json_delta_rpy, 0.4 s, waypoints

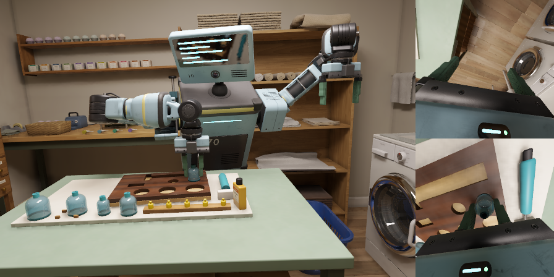R 452 -167 64, 0 0 -100, 17 98 0, 39. L 493 331 281, 0 0 -100, 0 100 0, 110. Base. Camera 1310 -259 344, -97 16 -19, 17 98 -4

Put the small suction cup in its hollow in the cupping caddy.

{"right": {"position": {"x": 0.0, "y": 0.4, "z": -8.9}, "grip": 0.30}, "left": {"position": {"x": 0.1, "y": 0.1, "z": 0.0}}, "base": {"forward": -0.1, "left": -0.1, "turn_left": 0.0}}
